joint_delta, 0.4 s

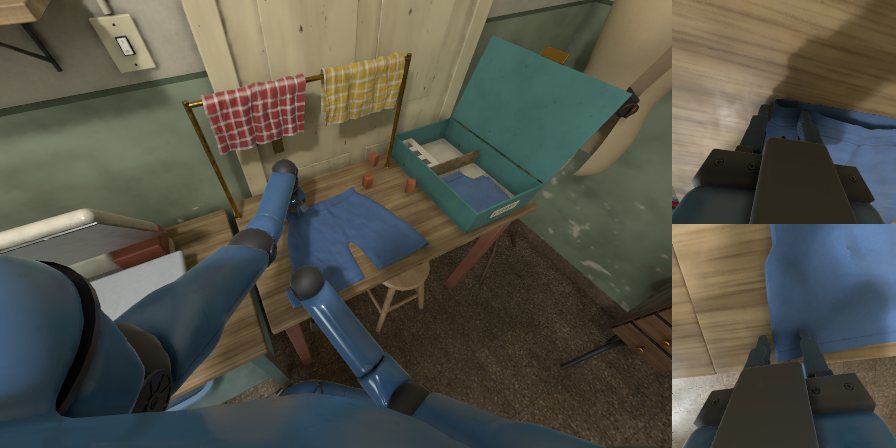R joints -53 13 94 -4 -92 12, 384 165 21, 21 16 -96, 65 -76 1, 44. L joints 7 45 42 -2 -84 33, 683 298 19, 5 3 -100, 65 -76 0, 43. Torso joints 663. Base. Head 12 53. Camera 103 15 782, 59 12 -79, 20 -98 0

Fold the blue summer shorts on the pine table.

R501501493500507499500 L501503485500511499500 B500500500
